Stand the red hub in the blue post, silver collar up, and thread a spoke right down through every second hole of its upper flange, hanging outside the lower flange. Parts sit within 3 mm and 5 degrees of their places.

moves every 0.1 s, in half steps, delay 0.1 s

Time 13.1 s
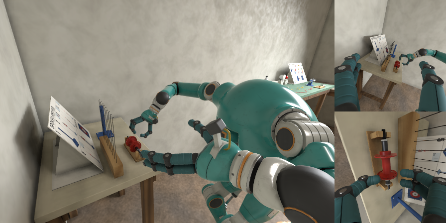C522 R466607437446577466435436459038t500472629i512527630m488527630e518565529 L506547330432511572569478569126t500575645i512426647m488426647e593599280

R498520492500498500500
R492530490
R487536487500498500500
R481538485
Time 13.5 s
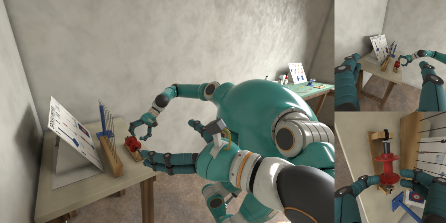C522 R465612435446577465436436458038t500472629i512527630m488527630e518569527 L506547330432511572569478569126t500575645i512426647m488426647e593599280

R479536485
R481526487
R486520491
R492510496
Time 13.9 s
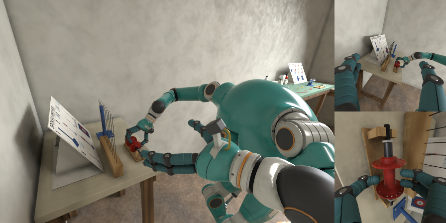C522 R461619432447577465436436458038t500472629i512527630m488527630e516575524 L506547330432511572569478569126t500575645i512426647m488426647e593599280

hold
hold
Rt500504500i500496500m500496500
Rt500505500i500495500m500495500
Ri500495500m500495500
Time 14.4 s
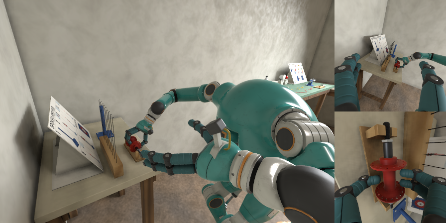C522 R460620432446577465436436458034t500474629i512525630m488525630e515577523 L506547330432511572569478569126t500575645i512426647m488426647e593599280

Rt500503500i500495500m500495500
Rt500502500i500495500m500495500
Rt500502500i500495500m500495500
Rt500503500i500495500m500495500
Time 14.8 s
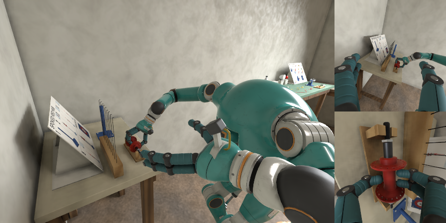C522 R460620432446577465436436458024t500477630i512519630m488519630e515577523 L506547330432511572569478569126t500575645i512426647m488426647e593599280

Rt500504500i500495500m500495500
Rt500502499i500498499m500498499
Rt500509495i500493496m500493496
Rt500516490i500487493m500488493
Rt500517489i500486492m500486492
Rt500518490i500484492m500484492
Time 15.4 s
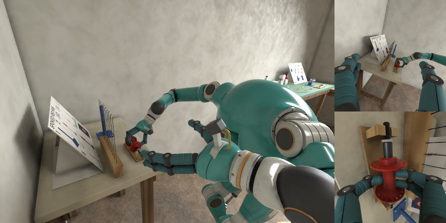C522 R460620432447577465436436458019t500480629i512516630m488516630e515577523 L506547330432511572569478569126t500575645i512426647m488426647e593599280

hold
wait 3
R500488500
R500474500
R498454502502500502500
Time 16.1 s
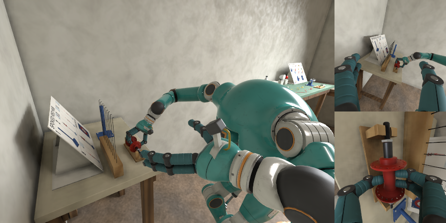C522 R460619432447577465436436458018t500481629i512516630m488515630e515576523 L506547330432511572569478569126t500575645i512426647m488426647e593599280

R492444508506498506500
R481438515513494517500
R471440523521492525500
R465442528527490529500
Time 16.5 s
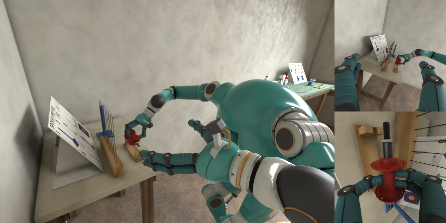C522 R458609433443575467441435453018t500481629i512516630m488515630e514571523 L506547330432511572569478569126t500575645i512426647m488426647e593599280

R463444530529488529500
R462444532529488531500
R462444532527490531500
R463444530529490531500
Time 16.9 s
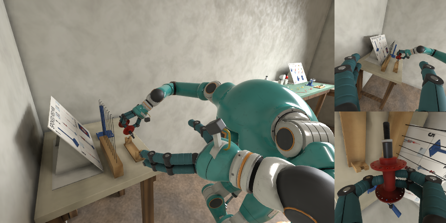C522 R449596440429566476460434436018t500481629i512516630m488515630e514563525 L506547330432511572569478569126t500575645i512426647m488426647e593599280

R463446530529490531500
R463446530527488531500
R462446532527488531500
R462446534529488531500
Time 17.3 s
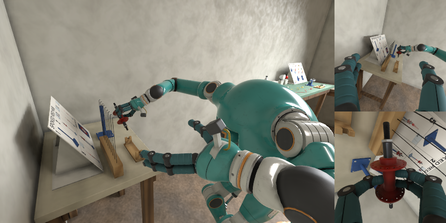C522 R440585447417552481481442420018t500481629i512516630m488515630e516557527 L506547330432511572569478569126t500575645i512426647m488426647e593599280

R462446532529490531500
R462446532526490533500
R462446532526488533500
R462446532529488531500e520470511
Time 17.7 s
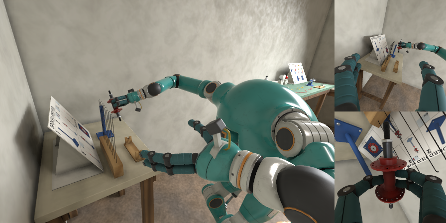C522 R431573454408535483501458409018t500481629i512516630m488515630e519552530 L506547330432511572569478569126t500575645i512426647m488426647e593599280

R462446532529490531500
R460446532529490531500
R460448534527488529500
R456456536525490527500
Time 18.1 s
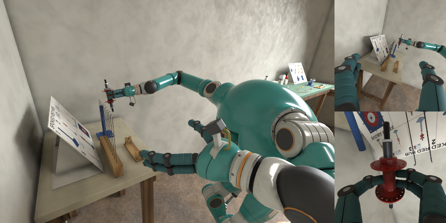C522 R423561460403516480517480404018t500481629i512516630m488515630e523547533 L506547330432511572569478569126t500575645i512426647m488426647e593599280

R450468536521492525500
R448484534513494517500
R453498530508496510500
R463504522
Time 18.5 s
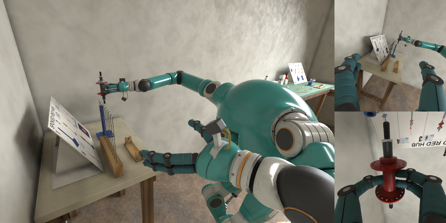C522 R412554468403503474526498403018t500481629i512516630m488515630e524548533 L506547330432511572569478569126t500575645i512426647m488426647e593599280

R475508515502500500500
R488504507
hold
hold
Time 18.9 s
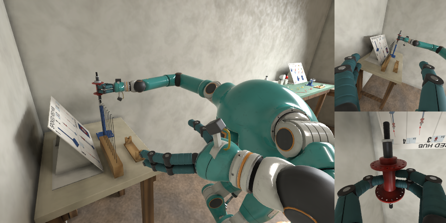C522 R406555471404501473527500404018t500481629i512516630m488515630e522551532 L506547330432511572569478569126t500575645i512426647m488426647e593599280

hold
hold
hold
R500496500
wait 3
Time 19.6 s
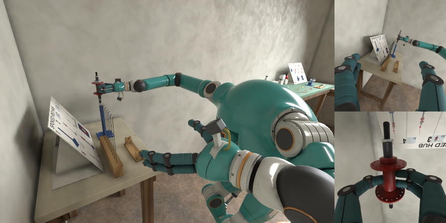C522 R406555471404501474526500404018t500481629i512516630m488515630e522551532 L506547330432511572569478569126t500575645i512426647m488426647e593599280

R502500500
R502504498
R502508498
R500510498
R500510500
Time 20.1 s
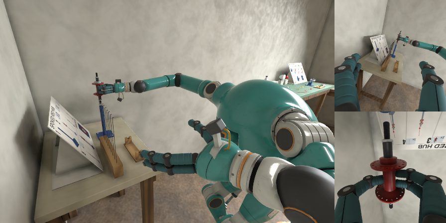C522 R406556471404501474526500404018t500481629i512516630m488515630e522551532 L506547330432511572569478569126t500575645i512426647m488426647e593599280

R502510500
R502510500
R500510500
R500510500
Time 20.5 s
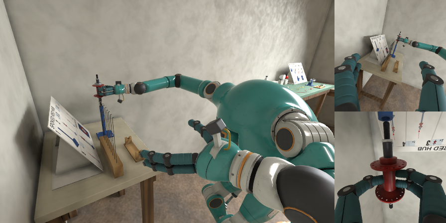C522 R406559471404501474526500404018t500481629i512516630m488515630e522553532 L506547330432511572569478569126t500575645i512426647m488426647e593599280

R500510500
R500508498
R500508500
R502510500
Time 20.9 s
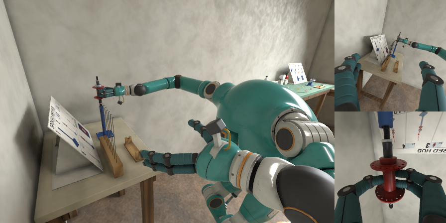C522 R406561471404501474526500404018t500481629i512516630m488516630e521554532 L506547330432511572569478569126t500575645i512426647m488426647e593599280

R502510500
R500510500
R500510500
R500510500
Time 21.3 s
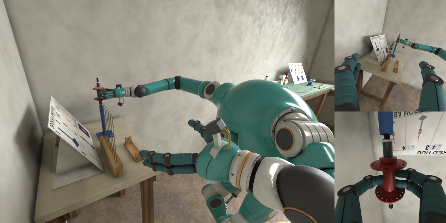C522 R406563471404501474526500404018t500481629i512516630m488515630e521556532 L506547330432511572569478569126t500575645i512426647m488426647e593599280

R500508500
R500506500
Rt500517491i500484491m500484491
hold
hold
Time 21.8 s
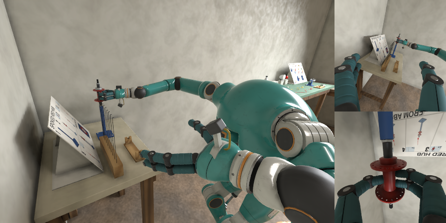C522 R406565471404501474526500404018t500481629i512516630m488515630e521557532 L506547330432511572569478569126t500575645i512426647m488426647e593599280

Rt500509496i500491496m500492496
Rt500500499i500499500m500499500
R500500500t500499500i500501500m500501500
R502498502t500498500i500503500m500503500
R510498504t500497500i500504500m500504500
R524500505t500493501i500508500m500508500
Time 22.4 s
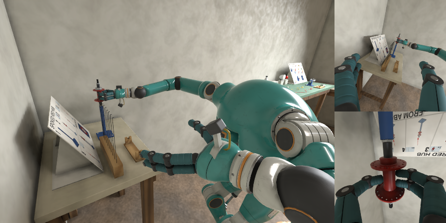C522 R406565471404501474526500404023t500478629i512518631m488518631e522557532 L506547330432511572569478569126t500575645i512426647m488426647e593599280

R546500510500500502500t500495500e531468519
R561502513498500502500t500498500i500504500
R570502497482502499500
R567502477464504496500t500501500
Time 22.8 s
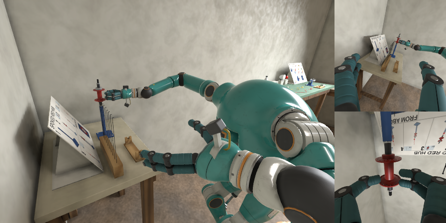C522 R417565473403500474526498403035t500473630i512525631m488525631e528551536 L506547330432511572569478569126t500575645i512426647m488426647e593599280

R556500459450506494500
R543500446440508493500
R535500440434508493500
R535500438432508493500e463594472
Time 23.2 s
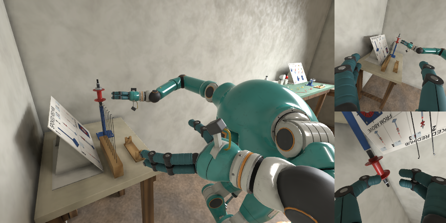C522 R429565464402496480520460410034t500474630i512525631m488525631e529555537 L506547330432511572569478569126t500575645i512426647m488426647e593599280

R537500438434510493500e458600458
R537498438434510491500
R537498438434508493500
R535500438434508495500
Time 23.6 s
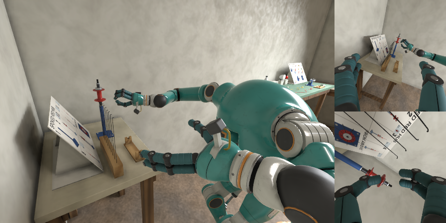C522 R437564451401495490510421440034t500474630i512525631m488525631e521576528 L506547330432511572569478569126t500575645i512426647m488426647e593599280

R535500438434508495500e463596402
R537498436434508497500e467584392
R537498436434508499500e476578383
R535500436436508499500e486570379
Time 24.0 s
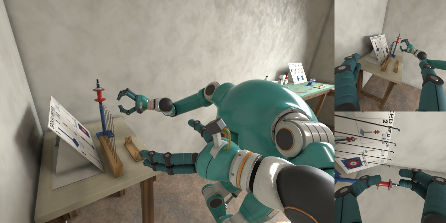C522 R445564437400496499504401485034t500474630i512525631m488525631e513597507 L506547330432511572569478569126t500575645i512426647m488426647e593599280

R533500433436508503500e494562378
R535500432434508505500e504552378
R535500434434508507500e512544380
R533498433436508509500e517534385
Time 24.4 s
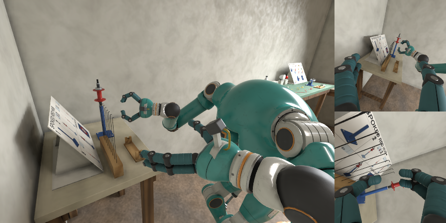C522 R452563423400496507506406534034t500474630i512525631m488525631e511611481 L506547330432511572569478569126t500575645i512426647m488426647e593599280

R533500431437510511500e523526389
R533498431435510511500e527516393
R531498431435508511500e531508397
R529498431435508513500e531500403
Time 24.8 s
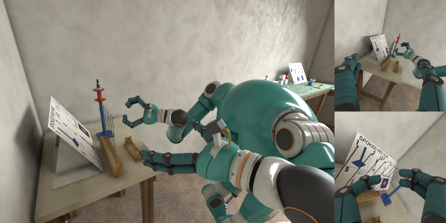C522 R460563409401495517515433573034t500474630i512525631m488525631e516617456 L506547330432511572569478569126t500575645i512426647m488426647e593599280

R523498429435508513500e535494404
R515498429435508511500e551494398
R507500434441508509500e548488410
R503500442452506508500e529480433
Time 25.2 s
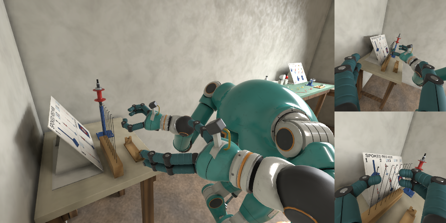C522 R464562394403498525525476594034t500474630i512525631m488525631e525616435 L506547330432511572569478569126t500575645i512426647m488426647e593599280

R500500458464504506500
R499500474476502505500
hold
R500500498498500500500
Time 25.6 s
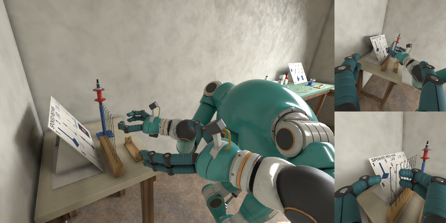C522 R464562386404500529529500596034t500474630i512525631m488525631e529612424 L506547330432511572569478569126t500575645i512426647m488426647e593599280

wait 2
R500500500500500500500
hold
R496500502t500508500i500495500m500491500
R488500507t500510500m500489500
R481500511t500504500i500495500m500495500
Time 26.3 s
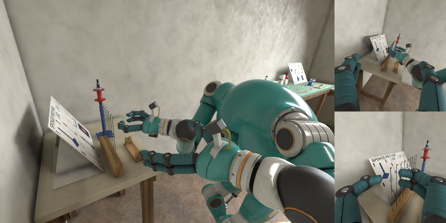C522 R464562387404500529529500596027t500478630i512523631m488521631e529612423 L506547330432511572569478569126t500575645i512426647m488426647e593599280

R477498515t500501500i500495500m500496500
R475498519t500501500i500495500
R473498525i500496500
R470500537t500499500i500499500
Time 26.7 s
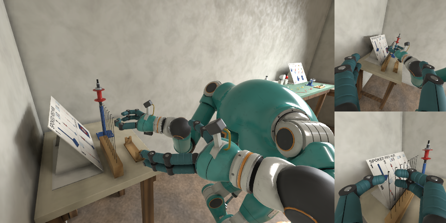C522 R459562390404500529529500596018t500481630i512517631m488516631e528612426 L506547330432511572569478569126t500575645i512426647m488426647e593599280

R466500550t500503498i500497498m500496498e480508533
R461500560t500502500i500499500m500499500e478510541
R459500564t500503499i500497499m500497499e482510543
R457502566t500505498i500495498m500496498e484508543
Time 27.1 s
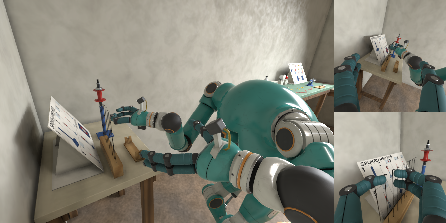C522 R452562401404500528528500596013t500484628i512514630m488514630e524614432 L507547330432511572569478569126t500575645i512426647m488426647e593599280

R453502568t500500501i500501500m500501500e482506543
R457500566i500502501m500503501e484506541
R459500566e486504543
R459500566e486502543
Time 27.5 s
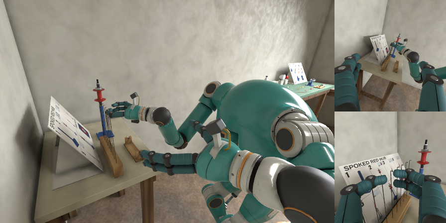C522 R442562415404500528528500596011t500485628i512514630m488514630e521616442 L507547330432511572569478569126t500575645i512426647m488426647e593599280

R453502566e484500543
R448502574e484498545
R453502568e486498543
R455502570e486496543
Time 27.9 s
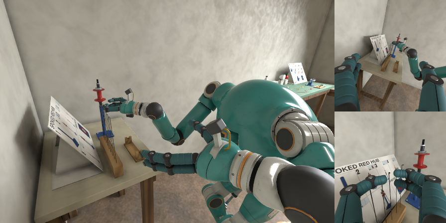C522 R433562429404500528528500596012t500485629i512514630m488515630e518617452 L507547330432511572569478569126t500575645i512426647m488426647e593599280

R457502564e486494541
R453502568e488492541
R455502572e488492541
R449504572t500499502e486490541
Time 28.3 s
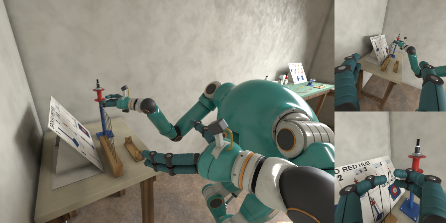C522 R424562443404500528528500596013t500484629i512514630m488515630e516617461 L507547330432511572569478569126t500575645i512426647m488426647e593599280

R461502562e490492538
R480500547e497494530
R498500536
R505502516t500501500
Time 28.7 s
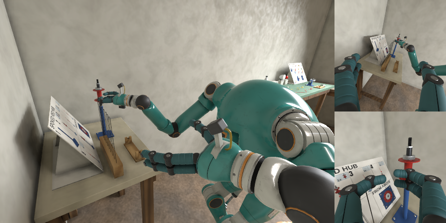C522 R418562455404500529529500596014t500483630i512514630m488515630e514615470 L507547330432511572569478569126t500575645i512426647m488426647e593599280

R510500502
hold
hold
hold
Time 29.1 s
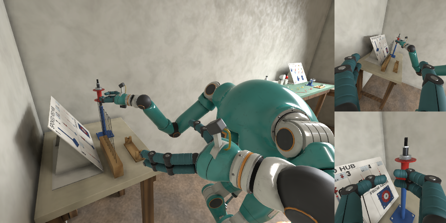C522 R419562456404500529529500596013t500484630i512514630m488515630e515616471 L506547330432511572569478569126t500575645i512426647m488426647e593599280

hold
R500500500
R498502500
hold
R500502500
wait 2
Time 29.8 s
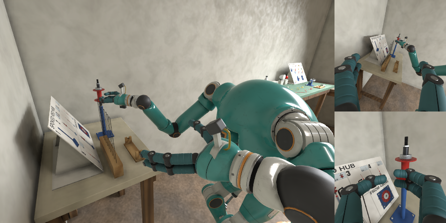C522 R419562456404500529529500596013t500484630i512514630m488515630e515616471 L506547330432511572569478569126t500575645i512426647m488426647e593599280

R510500496
R522500491
R537498478
R548496462e509510476
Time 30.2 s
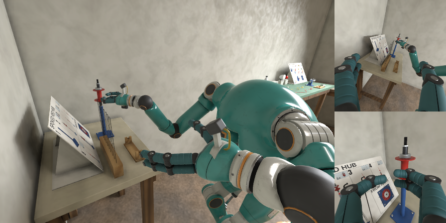C522 R422562455404500529529500596013t500484630i512514630m488515630e516617470 L506547330432511572569478569126t500575645i512426647m488426647e593599280

R553494442e506506462
R556490427500502498500e505502446
R558488419e505498436
R558488417e505496436
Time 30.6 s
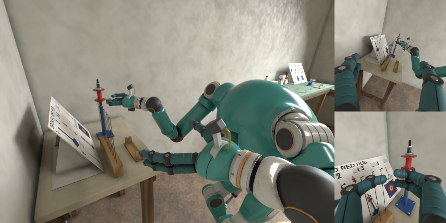C522 R434561442404501529529500596013t500484630i512514630m488515630e518618463 L506547330432511572569478569126t500575645i512426647m488426647e593599280

R556490417498500500500e507496436
R556490417e509492434
R556490415500500498500e509490434
R556488417e511486434
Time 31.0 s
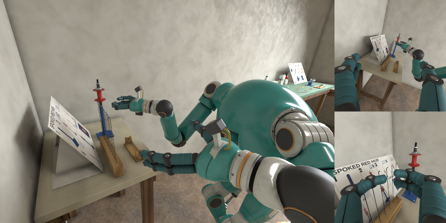C522 R447558424404501529529500596013t500484630i512514630m488515630e519618449 L506547330432511572569478569126t500575645i512426647m488426647e593599280

R554492416e515486435
R548498414e517486439
R532516413e518488449
R512534414e518492461
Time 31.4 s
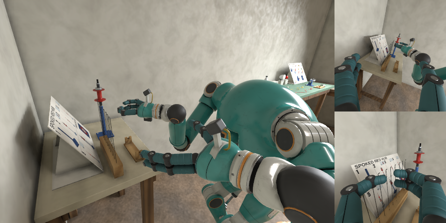C522 R458557405404502529529500596013t500484630i512514630m488515630e523615435 L506547330432511572569478569126t500575645i512426647m488426647e593599280

R494544426500500498500e515494473
R483544443e509496482
R472532467e500496494
R465520488e492496504
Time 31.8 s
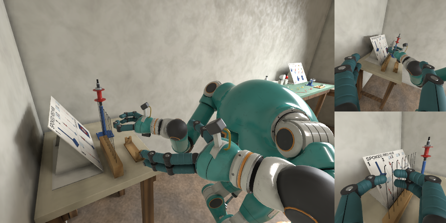C522 R456567391405503530530500595013t500484630i512514630m488515630e526613428 L506547330432511572569478569126t500575645i512426647m488426647e593599280

R466510502
R474504507
R486500503498498500500
hold
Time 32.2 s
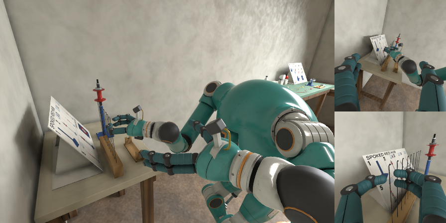C522 R450568391405503530530500595013t500484630i512514630m488515630e524612429 L506547330432511572569478569126t500575645i512426647m488426647e593599280

hold
hold
R500498502
R498494502
hold
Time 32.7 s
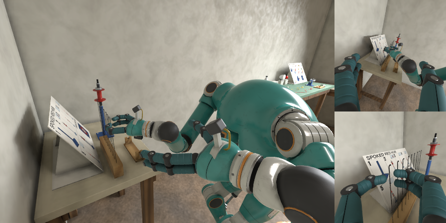C522 R450568391404503529529501596013t500484630i512514630m488515630e524612429 L506547330432511572569478569126t500575645i512426647m488426647e593599280

hold
hold
Rt500505499i500495500m500495500
hold
Rt500505500i500495500m500495500
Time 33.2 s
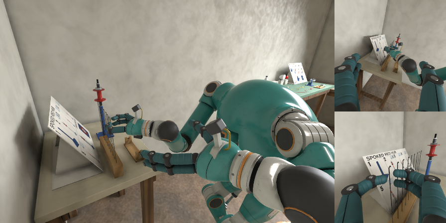C522 R449568391404503529529501596008t500487630i512512631m488513631e523612429 L506547330432511572569478569126t500575645i512426647m488426647e593599280

Rt500503500i500495500m500495500
Rt500503500i500495500m500495500
Rt500504500i500495500m500495500
Rt500504500
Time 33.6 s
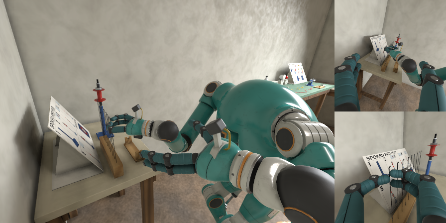C522 R449567391404503529529501596000t500491629i512506631m488507631e523612429 L506547330432511572569478569126t500575645i512426647m488426647e593599280

Rt500500499i500499499m500499499
Rt500501498i500498498m500498498
hold
Rt500503498i500497499m500498499
R502496500502500502500t500503499i500498499
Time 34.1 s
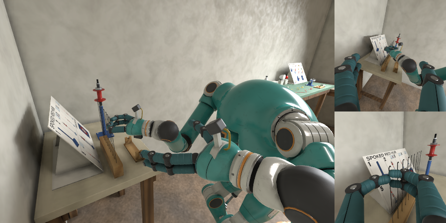C522 R449567391404503529529501596000t500492629i512505630m488505630e523612429 L506547330432511572569478569126t500575645i512426647m488426647e593599280

R508488498506500504500t500502499
R510470496506500506500
R506448498m500499500
R502430502
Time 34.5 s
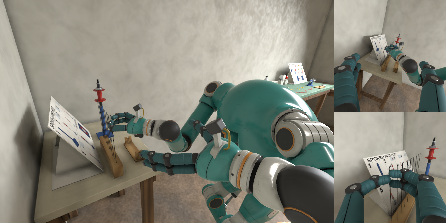C522 R451564391404500529529499596000t500492629i512505630m488505630e523611429 L506547330432511572569478569126t500575645i512426647m488426647e593599280

R504420508500502500500i500498499e473456475
R509414520498504498500t500501499e471452477
R512410539496508498500i500499499e471452479
R503420556496510498500e471458489
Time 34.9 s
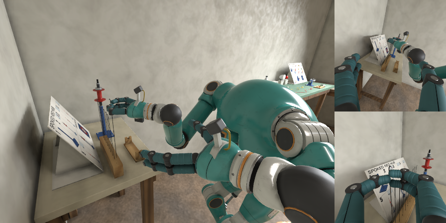C522 R452548393405500531531499595000t500492629i512505630m488505630e518603424 L506547330432511572569478569126t500575645i512426647m488426647e593599280

R485432571498510500500e466464506
R468442581498510500500t500501500e463468518
R462446584496510498500e461468522
R462448582496508498500e461464522
